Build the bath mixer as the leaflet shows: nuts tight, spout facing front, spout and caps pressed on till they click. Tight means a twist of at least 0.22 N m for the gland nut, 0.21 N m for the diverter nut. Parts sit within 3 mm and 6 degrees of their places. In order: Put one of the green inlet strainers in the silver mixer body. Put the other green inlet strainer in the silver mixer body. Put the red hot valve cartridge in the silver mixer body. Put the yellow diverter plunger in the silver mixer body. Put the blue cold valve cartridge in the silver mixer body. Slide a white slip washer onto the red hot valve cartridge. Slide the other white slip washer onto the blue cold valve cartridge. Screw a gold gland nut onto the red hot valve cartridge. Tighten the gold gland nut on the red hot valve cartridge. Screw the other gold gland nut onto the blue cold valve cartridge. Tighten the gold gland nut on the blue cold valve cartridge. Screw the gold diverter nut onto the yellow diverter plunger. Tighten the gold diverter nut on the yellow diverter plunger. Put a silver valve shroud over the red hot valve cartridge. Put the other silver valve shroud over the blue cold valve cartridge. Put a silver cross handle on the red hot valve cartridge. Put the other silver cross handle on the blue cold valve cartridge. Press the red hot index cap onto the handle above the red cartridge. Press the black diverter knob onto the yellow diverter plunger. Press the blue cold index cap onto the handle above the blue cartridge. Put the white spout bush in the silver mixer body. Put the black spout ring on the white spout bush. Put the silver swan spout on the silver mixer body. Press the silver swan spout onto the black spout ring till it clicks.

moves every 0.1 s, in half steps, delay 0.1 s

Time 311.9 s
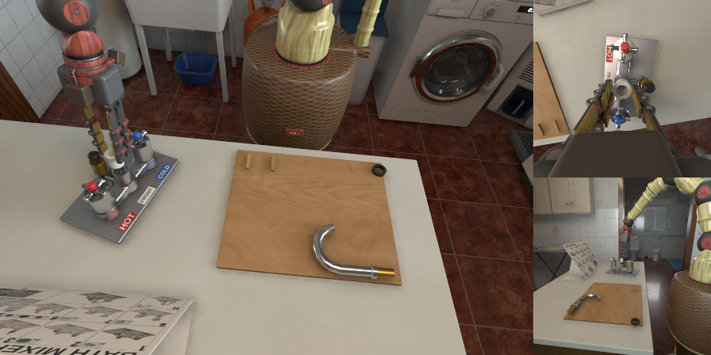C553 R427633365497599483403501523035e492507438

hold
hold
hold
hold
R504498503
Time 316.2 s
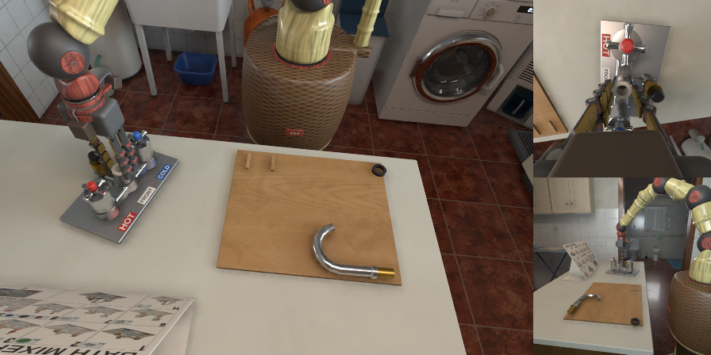C553 R427645363501600501403500523040e486516426

hold
hold
hold
R501496502
hold
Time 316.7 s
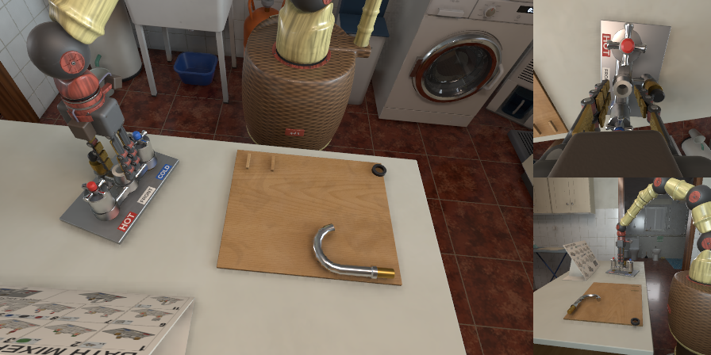C553 R427644363501600501403500523047e486516426

hold
R504482503
R510468501
R530464504500500500503
R555474509
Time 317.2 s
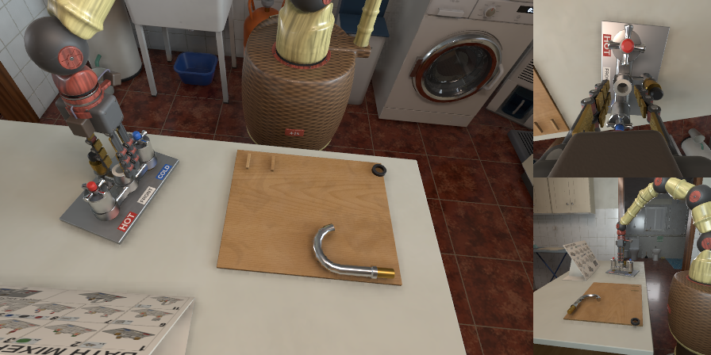C553 R428641363501600501403500523047e487515427

R586486512
R611498514
R624504518
R627504519
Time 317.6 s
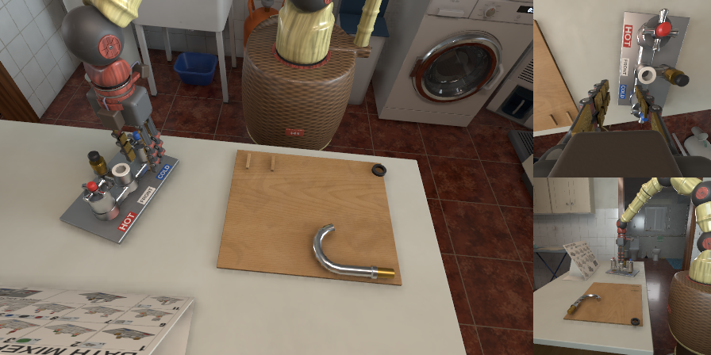C553 R445639365500600501403500523050e497508431

R630504520
R630504520
R629506518
R629506518
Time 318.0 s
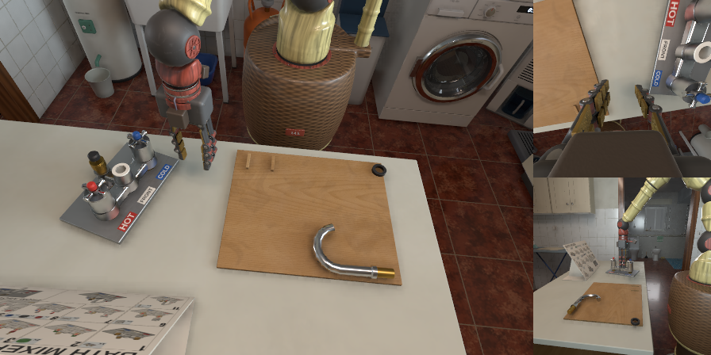C553 R472641370500600501403500523050e511502437

R629506518
R630504520
R631504519
R629506518498500496500
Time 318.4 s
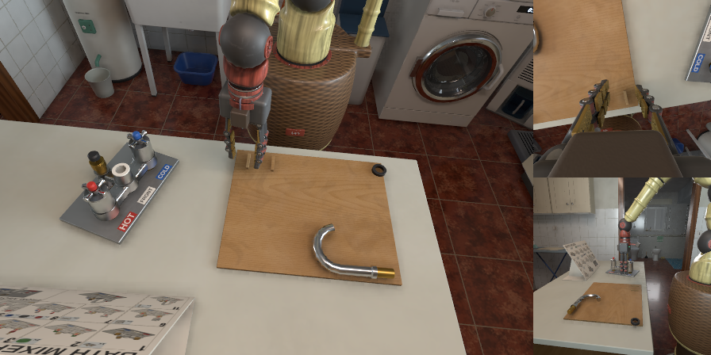C553 R500642374500600501403499523050e523498442

R628506516
R629504518
R629506518
R629506518
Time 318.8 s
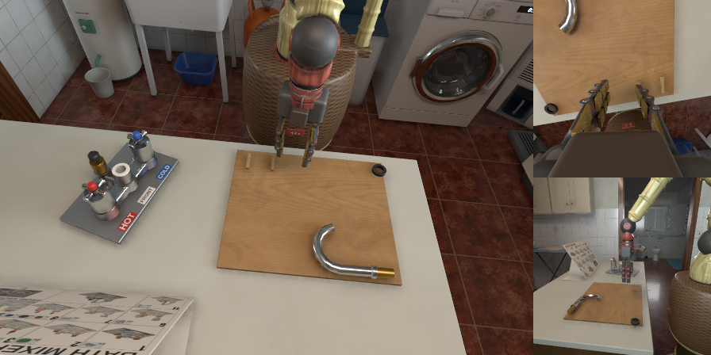C553 R528644378500600500403499523050e533497446

R628506516
R628504516
R626506517
R623506517
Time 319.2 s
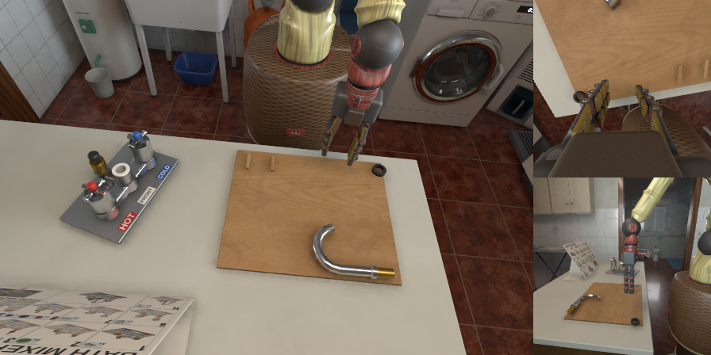C553 R556646382499600500403499523050e542497447

R611504514
R594504512
R569512510
R548518508
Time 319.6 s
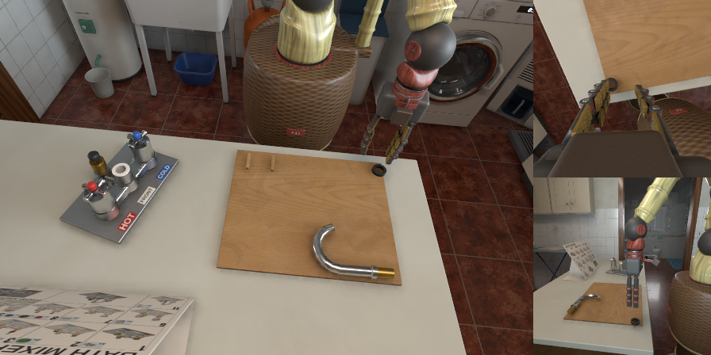C553 R580648385500600500403499523050e551499445

R523522505
R507518501499500498500
R500508500
hold
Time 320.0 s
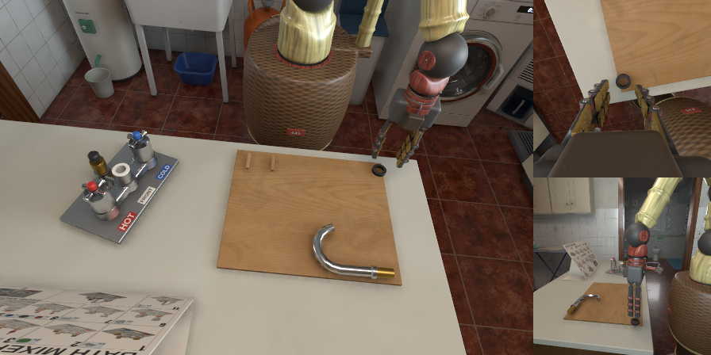C553 R587653386500600500403500523050e555501442

hold
hold
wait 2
R496498500
hold
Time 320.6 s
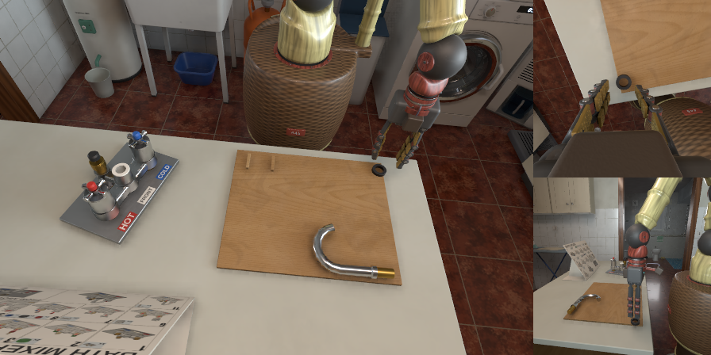C553 R587653386501600500403501523050e556501442

hold
hold
R496512502
R495530503
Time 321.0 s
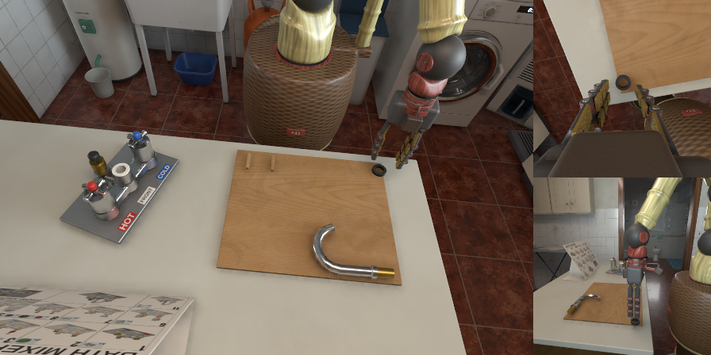C553 R587653386501600500403501523050e555501442

R493540504
R495538503
R496532505
R497522504
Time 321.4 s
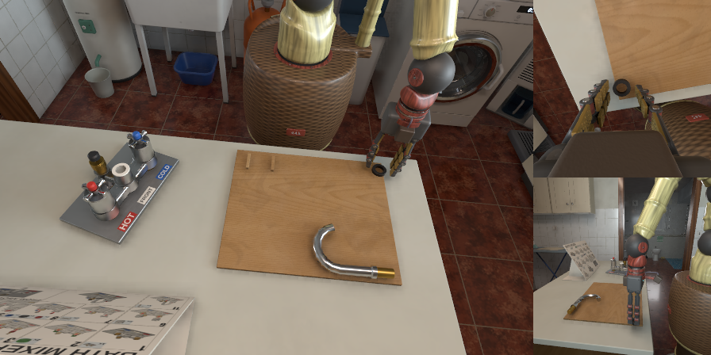C553 R586662386500600501403500523050e558505437

R499510503
hold
hold
R499496503499500498480
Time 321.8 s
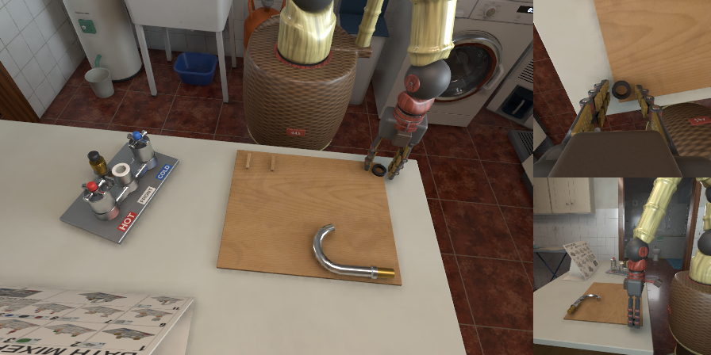C553 R586665386501600500403501523050e559507435

hold
R496496502500500500500
hold
hold
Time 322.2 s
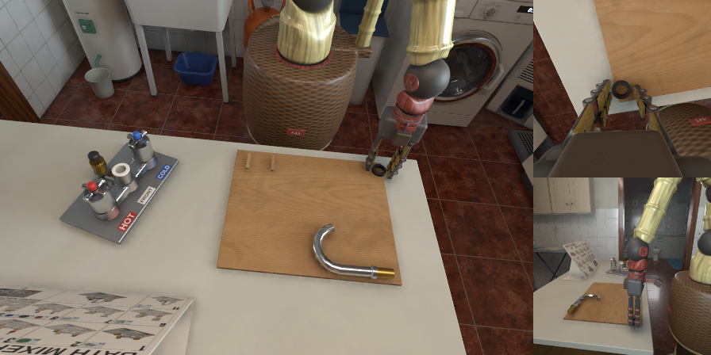C553 R586665386501600500403501523040e559507435

R499498503
hold
R499498503500500500493
R498498501500500500504
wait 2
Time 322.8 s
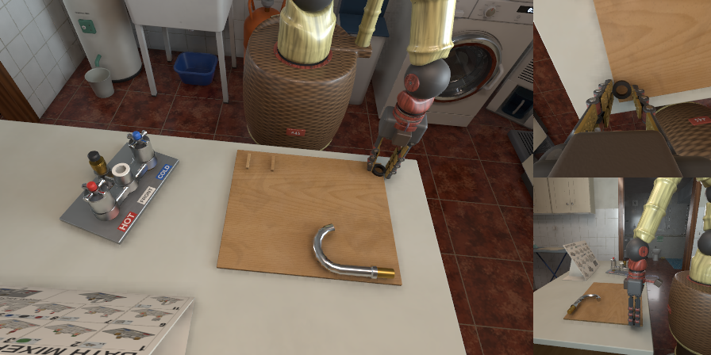C553 R586665386501600500403501523035e559507435

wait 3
R496484502
R491468500
R471456498
R445456496500498500500
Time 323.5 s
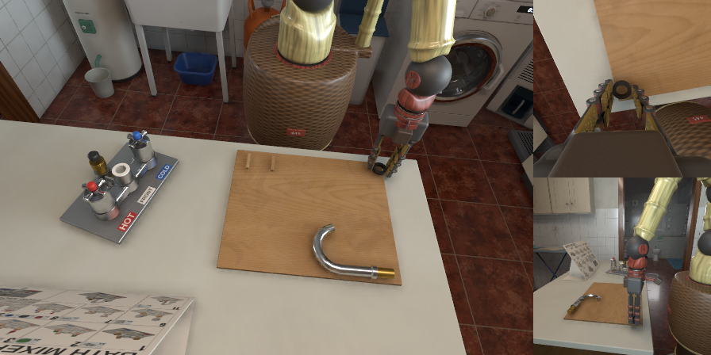C553 R585662386501600500403501523035e558505437

R415466490500494500500
R390476487501492502500
R377480483501492502500
R370482484499492503500
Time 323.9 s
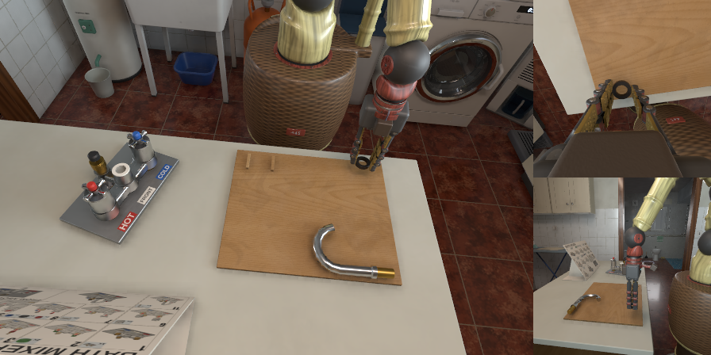C553 R568655384502600500402502519035e548501441

R370482484499492503500
R370480484500492504500
R370480484500492504500
R370482484499492503500
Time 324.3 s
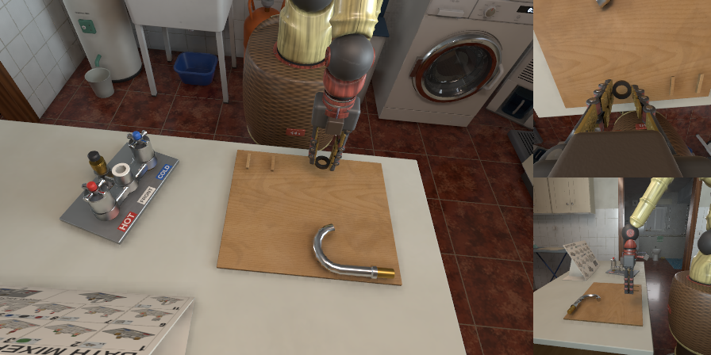C553 R541651380502600501401502513035e537499442

R370482484499492503500
R370482484500492504500
R370480483500492504500
R370482483500492504500
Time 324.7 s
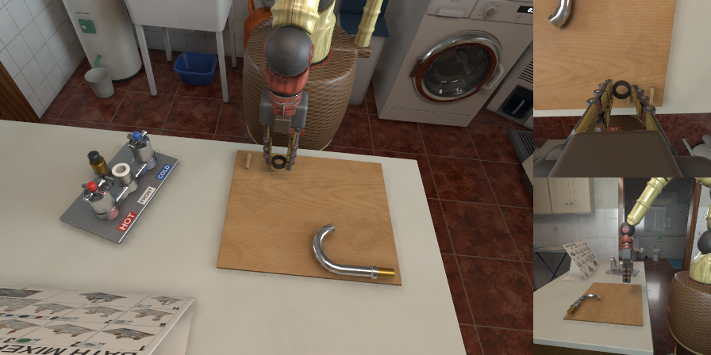C553 R513648376502600500400502507035e527499442

R370482484500492504500
R370482484499492503500
R370480484501492502500
R372480484501492502500
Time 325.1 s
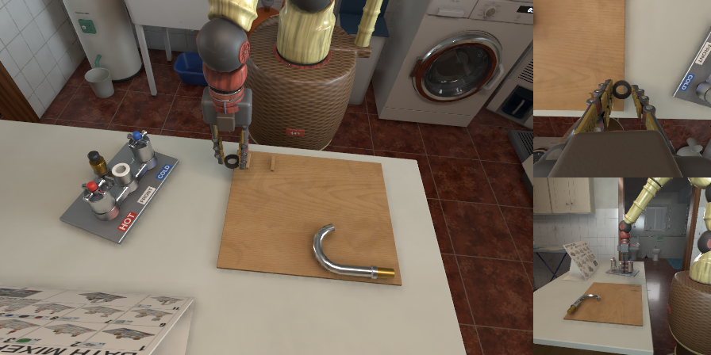C553 R485644372502600500400502501035e516501438

R371482482500492504500
R372482484500492504500
R375480484499492503500
R379482484499492503500
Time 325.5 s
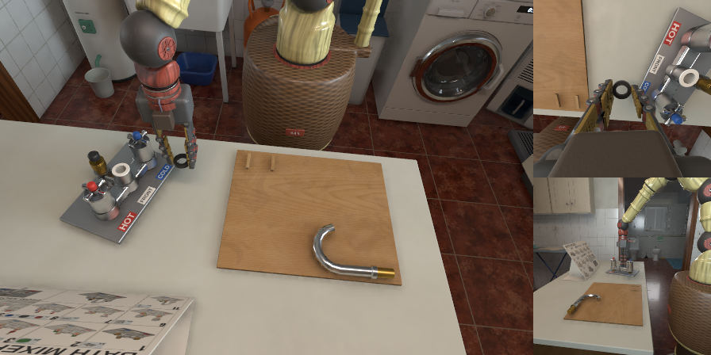C553 R458640368502600501400502495035e503505434

R392484486499494503500
R411486487499494503500
R432490489
R450496493499496503500
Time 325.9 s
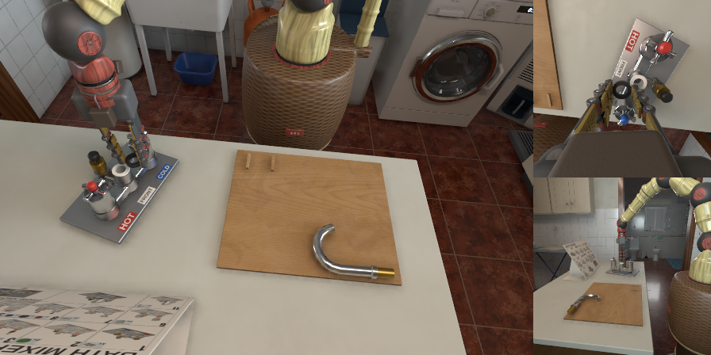C553 R434637364502600501401502490035e491511430

R473506497
R491512500501500502500
R499508503
hold
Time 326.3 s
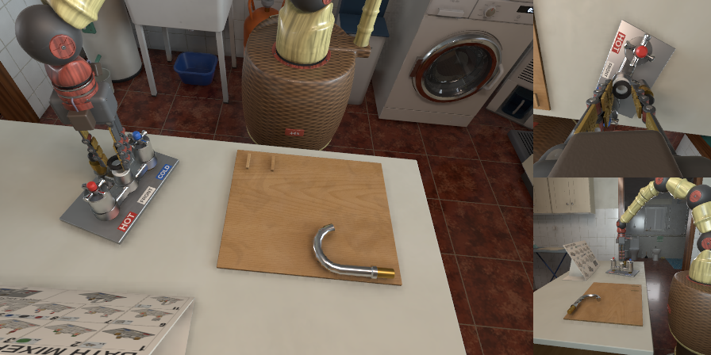C553 R426639363501600501401501488035e487514428

hold
hold
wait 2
R505496502
hold
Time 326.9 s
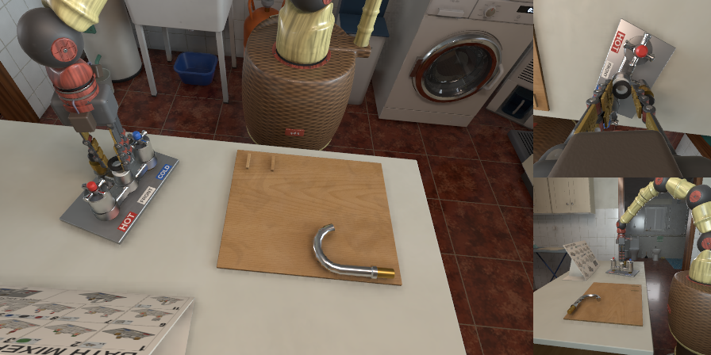C553 R426639363501600501401501488035e487514428

R505496502
hold
hold
hold
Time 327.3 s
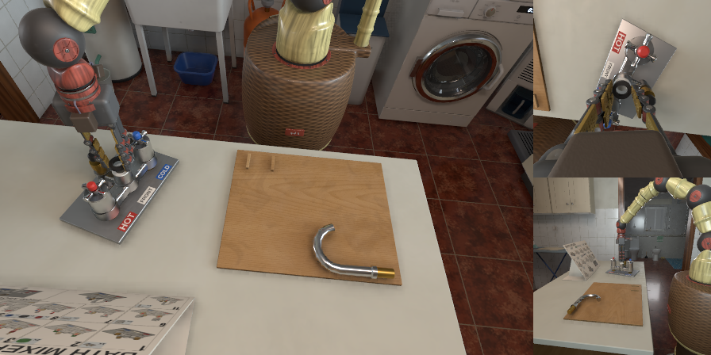C553 R427639363501600501401501488035e487514428

R501500502
R502506504
R502508504498500501500
R502508504
R501506502
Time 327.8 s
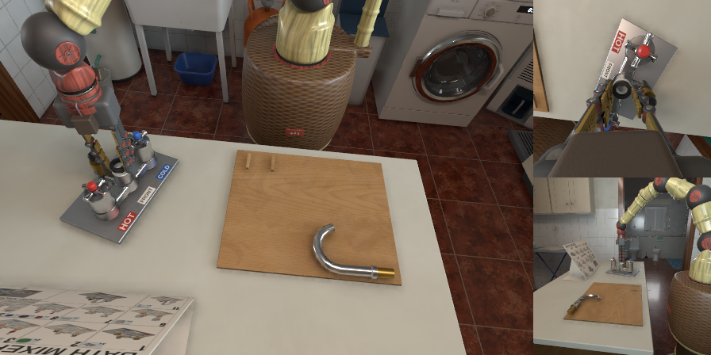C553 R427641363500600501401501488035e486515427

R503506501
R503504501
R503504501
R501502502
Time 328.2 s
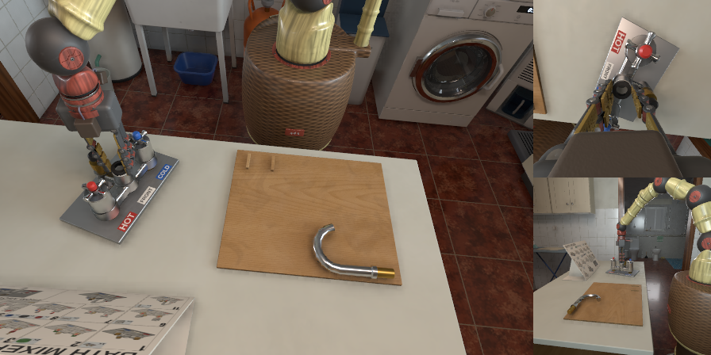C553 R427643363500600501401500488035e486516427

R501496502
hold
hold
R504496503
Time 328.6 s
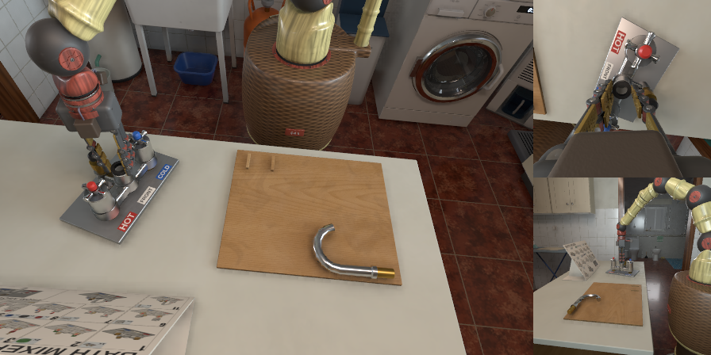C553 R427643363500600500401500488035e486516427

hold
hold
R501496502500500500511
hold
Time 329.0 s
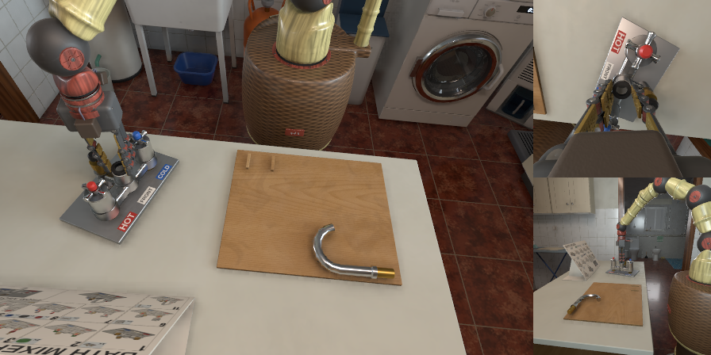C553 R427643363500600500401500488035e486516427

hold
hold
hold
hold
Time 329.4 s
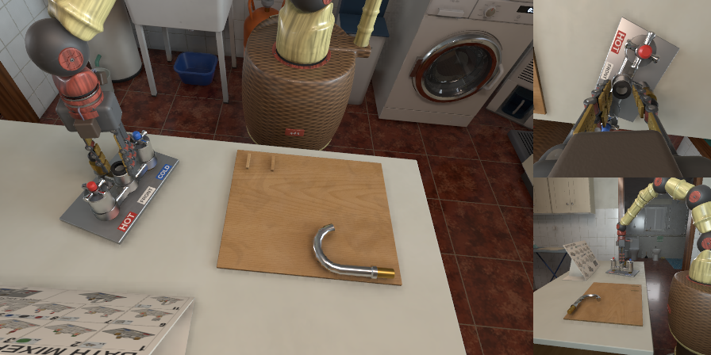C553 R427643363500600501401500488045e486516427

hold
hold
R504482503
R509468500
R525462491
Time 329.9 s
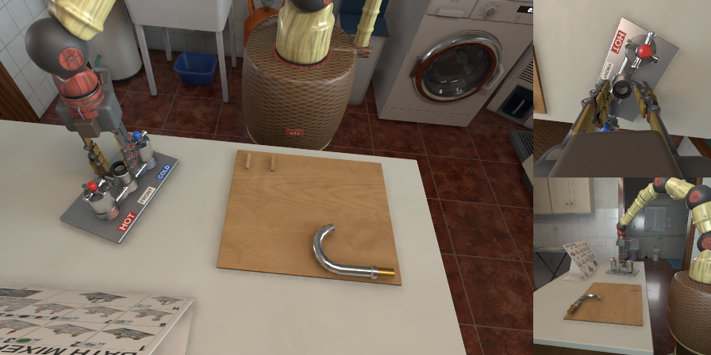C553 R427642363500600501401501488046e486515427

R542468486499498498490
R559480479494484494500
R573496471490468490500
R592506463489462488500
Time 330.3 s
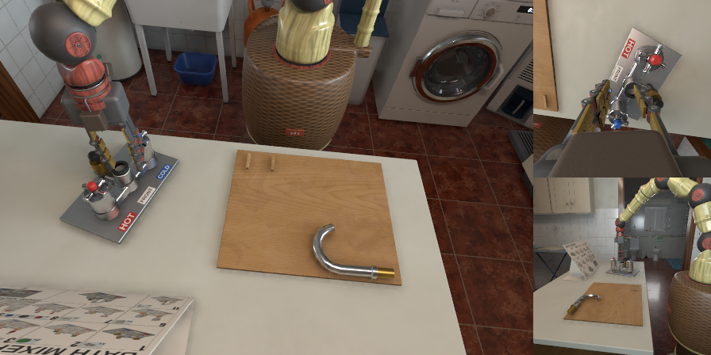C553 R435636360502600499401502484046e491511428

R608508456488462486500
R618510453488462486500
R621510454486462487500
R621510454485462485500
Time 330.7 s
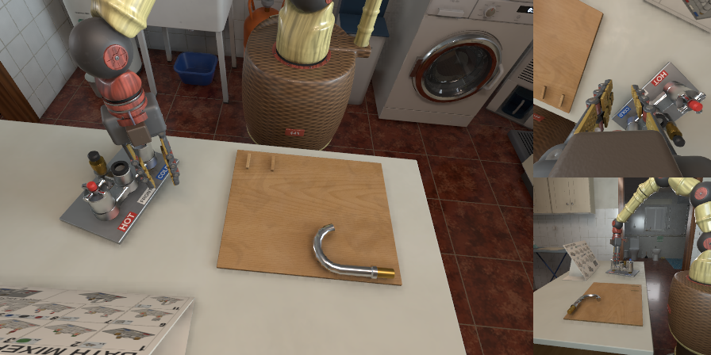C553 R457639351512599493411508456036e498510426

R618510453487462484500
R618510453487462484500
R620512452487462484500
R621510454486460487500
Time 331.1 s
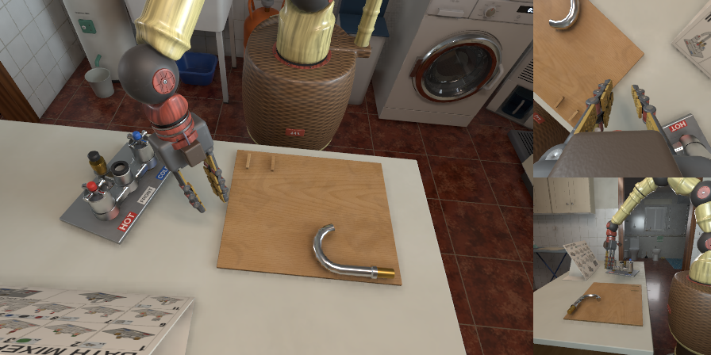C553 R483642340525596489428511432036e504511422

R621510454486460487500
R621508454487462484500
R621510454487462484500
R618510453485462485500
